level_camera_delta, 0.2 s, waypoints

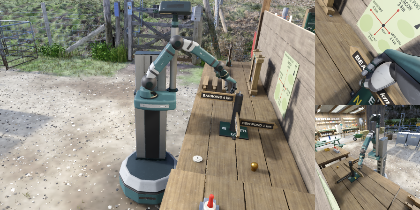R 558 695 1652, 0 100 0, 100 0 7, 10, tips 15 34 125, 21 59 125, 4 59 125. Base. Camera 931, 0 44 90, 100 -1 0

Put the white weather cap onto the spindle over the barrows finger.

R481464493500501500499t500500500i500500500m500500500
